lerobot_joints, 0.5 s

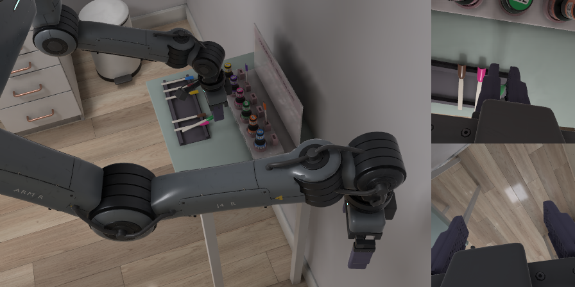R joints 41 -4 -5 62 2 -103 5, 640 -178 357, 0 0 -100, 0 -100 0, 94. L joints -9 6 10 83 -21 -71 31, 355 330 76, 3 2 -100, 33 -95 -1, 12. Torso joints 787. Base. Camera 492 -605 1162, -10 60 -79, 100 7 -7
{"right_j1.pos": 40.6, "right_j2.pos": -4.1, "right_j3.pos": -5.4, "right_j4.pos": 62.4, "right_j5.pos": 2.0, "right_j6.pos": -103.2, "right_j7.pos": 4.9, "right_grip.pos": 100, "left_j1.pos": -9.5, "left_j2.pos": 6.2, "left_j3.pos": 9.5, "left_j4.pos": 82.8, "left_j5.pos": -21.1, "left_j6.pos": -71.1, "left_j7.pos": 30.8, "left_grip.pos": 12, "t1.pos": 786.7, "forward.pos": 0.0, "left.pos": 0.0, "turn_left.pos": 0.0}

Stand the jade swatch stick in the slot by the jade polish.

{"right_j1.pos": 40.6, "right_j2.pos": -4.1, "right_j3.pos": -5.5, "right_j4.pos": 62.4, "right_j5.pos": 2.0, "right_j6.pos": -103.2, "right_j7.pos": 4.9, "right_grip.pos": 100, "left_j1.pos": -15.6, "left_j2.pos": 15.6, "left_j3.pos": -0.9, "left_j4.pos": 97.2, "left_j5.pos": -5.7, "left_j6.pos": -59.0, "left_j7.pos": 32.6, "left_grip.pos": 9, "t1.pos": 786.7, "forward.pos": 0.0, "left.pos": 0.0, "turn_left.pos": 0.0}
